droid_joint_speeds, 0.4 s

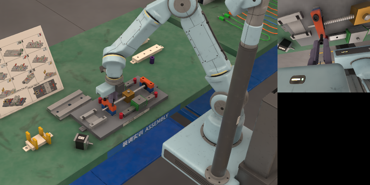R joints -12 29 28 117 -35 45 -136, 425 242 101, 1 -1 -100, 0 -100 1, 12. Torso joints 525. Base. Camera -554 1141 1217, 53 -56 -63, -70 -71 4

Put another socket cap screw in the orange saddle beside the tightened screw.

[-0.02, 0.04, -0.03, 0.02, -0.02, -0.06, 0.05, 1.00, 0.000, 0.000, 0.000, 0.000]
